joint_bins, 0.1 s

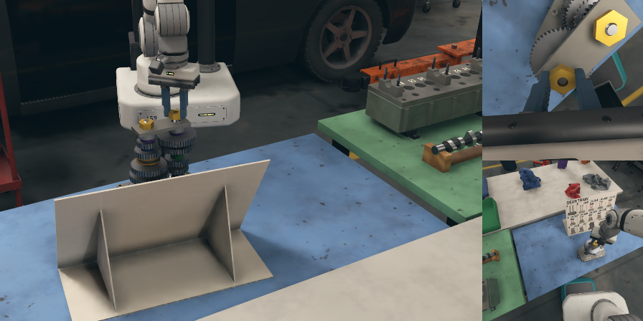R joints 0 8 127 0 45 -154, 440 -1 236, 0 0 -100, -44 -90 0, 29. Torso joints 493. Base. Camera 1887 -135 902, -86 18 -48, 19 98 2

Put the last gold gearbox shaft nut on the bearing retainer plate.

128 128 128 128 128 128 31 128 128 128 128
